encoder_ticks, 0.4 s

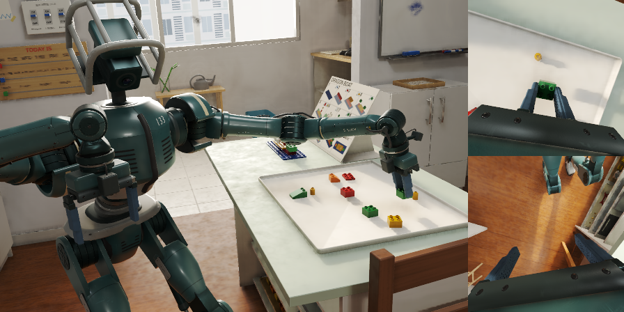R joints 121 62 -97 124 -66 99 -117, 343 -237 182, 0 0 -100, 0 100 0, 110. L joints 74 49 -54 49 -126 93 55, 581 540 55, 12 22 -97, 88 -48 0, 31. Torso joints 259. Base. Camera 1091 -579 558, -70 65 -31, 69 72 -7
3425,2749,943,3457,1292,3169,718,110,2895,2602,1433,2608,618,3102,2673,31,259,0,0,2048

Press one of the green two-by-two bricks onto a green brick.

3425,2749,943,3457,1292,3169,719,110,2754,2877,1497,2922,760,3131,2716,0,259,0,0,2048
